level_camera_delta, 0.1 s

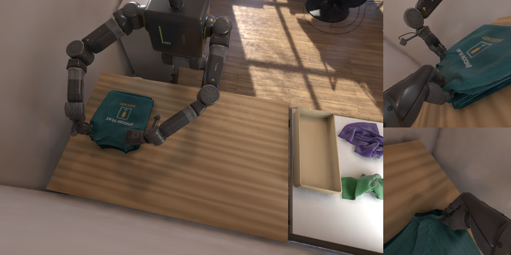R -565 983 405, 31 95 3, -94 32 -11, 0, tips 16 40 125, 21 53 126, 1 51 126, -13 47 121, -28 49 109. L -323 983 366, -30 95 5, 94 31 -17, 2, tips 15 -34 125, 21 -52 126, 1 -50 127, -12 -48 122, -27 -49 110. Base. Camera 1070, -1 92 40, 100 1 0

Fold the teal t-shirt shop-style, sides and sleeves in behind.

R500500499t504539479i497474488m503489494r500500500l500501500 L500500499500500500498t504459480i498524489m504512493r500501500l500500500 B500500500
